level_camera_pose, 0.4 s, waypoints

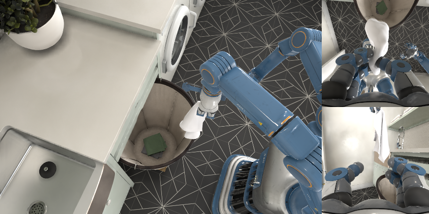R 293 1062 549, -64 -34 -69, -74 0 68, 45, tips 0 -35 116, 15 33 118, -15 32 117. L 126 782 370, 0 100 -1, 24 1 97, 2, tips 0 11 113, 20 -12 114, -14 -15 116. Camera 1898, -3 90 43, 100 4 0
R573765387436466431426500568045t500500500i500500500m500500500 L531696343500600499524501597002t500500500i500500500m500500500

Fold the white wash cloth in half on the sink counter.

R563768380436466431427500568045t500501499i500501500 L530696343500600500545500589000t500491494i495507496m499509495
